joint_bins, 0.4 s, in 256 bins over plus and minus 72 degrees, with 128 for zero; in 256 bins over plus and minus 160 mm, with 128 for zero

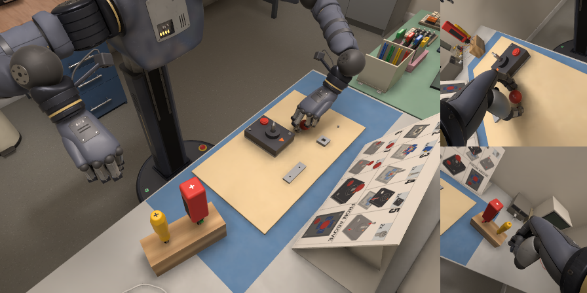R joints 105 95 -87 130 -101 75 -144, 419 -380 1111, 0 0 -100, 100 0 0, 0, tips 21 44 80, 17 47 124, 7 43 74, -10 40 67, -22 39 60. L joints 67 47 -81 85 112 -68 -77, 502 182 879, 0 0 -100, 26 97 0, 46, tips 15 -16 124, 24 -77 125, 6 -77 125, -10 -40 66, -22 -39 60. Torso joints 725. Base. Camera 819 -462 1585, -48 42 -77, 70 71 -5

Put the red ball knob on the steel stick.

128 128 128 128 128 128 128 1 128 128 128 128 128 128 128 128 128 128 128 128 128 128 128 128 128 128 128 128 128 128 96 128 124 128 128 133 128 128 132 128 128 128 128 128 128 128 128 128 128 128
